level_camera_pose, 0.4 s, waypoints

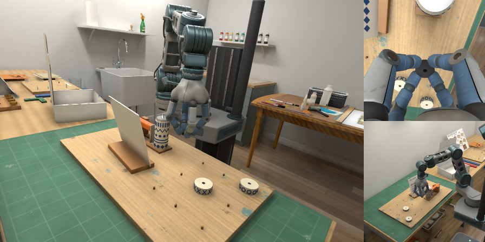R 38 247 594, 0 100 -1, 99 0 16, 23, tips 0 -20 156, 21 0 157, 0 22 157, -21 0 156. Base. Camera 374, 3 34 94, 100 -10 0
R510562398500600499599500516023t500500500i500500500m500500500r500500500 B500500500

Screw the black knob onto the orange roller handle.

R493550413500600500599500515008t500522487i466500477m500465478r533500478 B501500500
